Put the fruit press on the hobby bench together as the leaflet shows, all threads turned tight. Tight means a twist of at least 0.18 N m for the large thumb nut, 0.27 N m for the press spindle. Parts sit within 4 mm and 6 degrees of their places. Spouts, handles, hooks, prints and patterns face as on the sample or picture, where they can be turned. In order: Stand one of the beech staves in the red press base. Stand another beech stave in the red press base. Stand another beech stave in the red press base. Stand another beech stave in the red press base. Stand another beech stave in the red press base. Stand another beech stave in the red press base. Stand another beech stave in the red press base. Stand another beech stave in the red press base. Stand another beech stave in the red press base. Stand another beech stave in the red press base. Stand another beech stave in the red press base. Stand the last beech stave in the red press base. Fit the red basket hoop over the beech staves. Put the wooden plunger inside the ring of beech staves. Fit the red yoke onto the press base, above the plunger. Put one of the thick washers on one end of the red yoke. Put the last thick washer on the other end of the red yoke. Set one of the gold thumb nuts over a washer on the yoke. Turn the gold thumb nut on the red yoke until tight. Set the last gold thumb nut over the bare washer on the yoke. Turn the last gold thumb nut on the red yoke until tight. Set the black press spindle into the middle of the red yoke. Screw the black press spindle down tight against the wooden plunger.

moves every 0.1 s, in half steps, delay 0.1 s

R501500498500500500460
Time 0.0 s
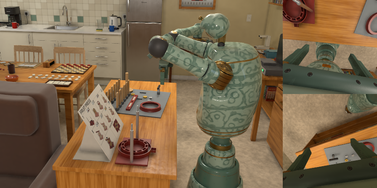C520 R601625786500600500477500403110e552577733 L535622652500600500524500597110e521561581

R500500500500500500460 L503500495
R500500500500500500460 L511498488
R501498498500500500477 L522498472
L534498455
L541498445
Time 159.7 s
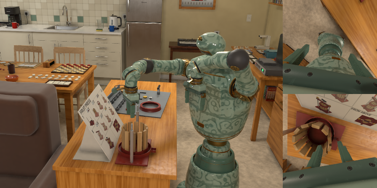C520 R489658609500600500458500591042e509608677 L575649625500600500448500585110e606569565

B502522483
B503535473
B504546465
B505553460
R500498500 B505556458
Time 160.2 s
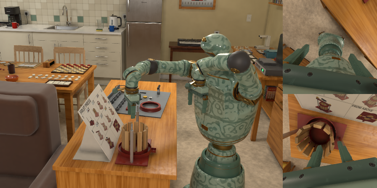C520 R490658606500600500466500594042e515608674 L577649615500600500456500590110e604569555

B505555459
B505550463
B504541469
B502528478
B501514489
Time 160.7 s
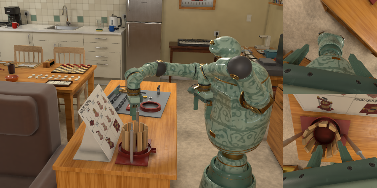C520 R492658601500600500479500598042e527608665 L580649599500600500468500595110e598570534

hold
hold
hold
hold
R499500509
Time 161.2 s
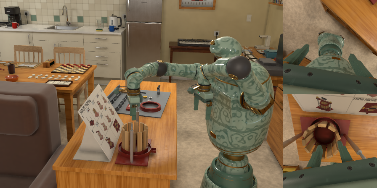C520 R492658601500600500480500598042e528608663 L580649598500600500469500595110e597570532

R491502523
R485504546
R480506567
R480510591500498500500
R483514608
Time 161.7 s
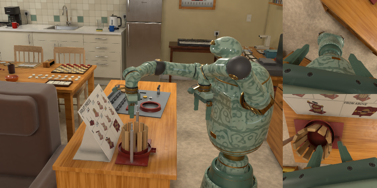C520 R489660612500600500480500598042e526608672 L580649598500600500469500595110e597570532

R489516620500496500500
R499518624
R512520623501496498500
R526522620501496498500
R537524618
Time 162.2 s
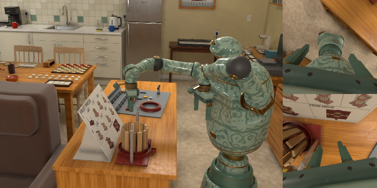C520 R489664643500600500477500597042e525611701 L580649598500600500469500595110e597570532

R545526614501498498500
R550528613501496498500
R552528610501496498500
R554528611501496498500
R554530611501496498500
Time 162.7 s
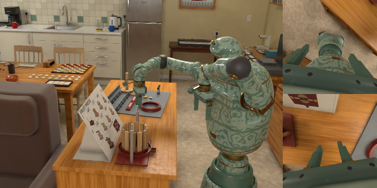C520 R501671672500600500474500597042e536615731 L580649598500600500469500595110e597570532

R552532610
R551536609501496498500
R551538609
R551538609500496500500
R549536605
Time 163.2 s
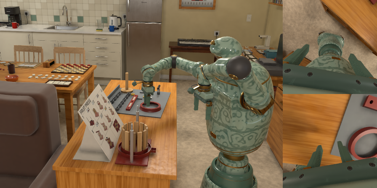C520 R514680701500600500471500596042e558620753 L580649598500600500469500595110e597570532

R544534597
R537530580503498500500
R528526561
R516522536
R507518517
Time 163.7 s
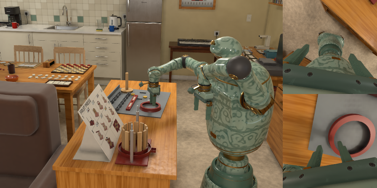C520 R524688721500600500469500595042e580622763 L580649598500600500469500595110e597570532

R501512506
hold
hold
hold
R503506500
R506514499
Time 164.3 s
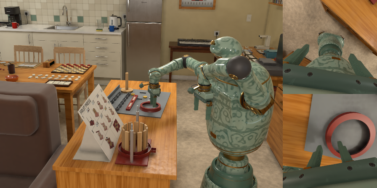C520 R524691723500600500469500595042e582622763 L580649598500600500469500595110e597569532

R506528499
R506536499
R503532500
R503522500
hold
